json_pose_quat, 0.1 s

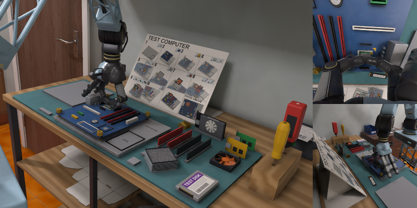R 598 346 45, 0 1 -100, -22 98 1, 1, tips 0 -13 157, 30 125 157, 0 11 158, -30 125 157. Base. Camera 79 -598 514, 57 72 -39, 80 -59 8
{"arm": {"position": [0.598, 0.346, 0.045], "rotation": [0.001, -0.111, 0.994, 0.007], "gripper": 0.001, "thumb": [0.000, -0.013, 0.157], "index": [0.030, 0.125, 0.157], "middle": [0.000, 0.011, 0.158], "ring": [-0.030, 0.125, 0.157]}, "base": [0.000, 0.000, 0.000]}

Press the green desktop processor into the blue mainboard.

{"arm": {"position": [0.597, 0.346, 0.039], "rotation": [0.000, -0.111, 0.994, 0.006], "gripper": 0.016, "thumb": [0.000, -0.020, 0.161], "middle": [0.000, 0.022, 0.166]}}
